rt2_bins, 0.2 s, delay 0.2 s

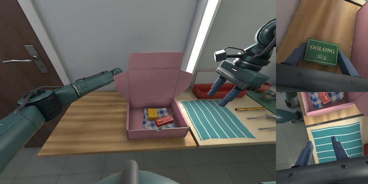R 370 -310 185, 0 21 -98, 100 1 0, 46. L 583 -56 20, 2 -64 -76, -100 -7 3, 75. Base. Camera 116 -5 423, 79 -5 -61, -6 -100 0

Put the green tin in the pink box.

0 128 128 128 128 128 128 148 133 158 140 128 128 128 87 128 128 128
